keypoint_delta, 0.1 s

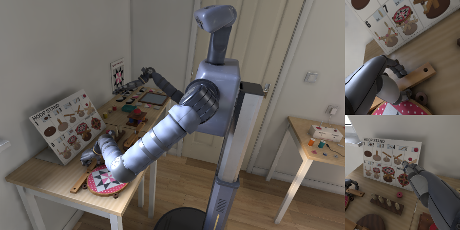R -240 546 1194, -11 77 -63, -99 0 17, 30, tips 56 104 74, 27 143 97, 5 153 102, -17 145 97, -40 120 88. L -365 785 825, 1 100 6, 98 0 -18, 37, tips 15 -21 124, 24 -73 125, 7 -73 126, -10 -40 66, -21 -39 60. Base. Camera 1650, 4 48 88, 100 -8 0

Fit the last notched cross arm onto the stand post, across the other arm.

R500500500504500499496500501i500501499m500499500r500500500l499502497 L500500500491500501509500498t500496500i500505500m499505500r500500500l500500500 B500500500
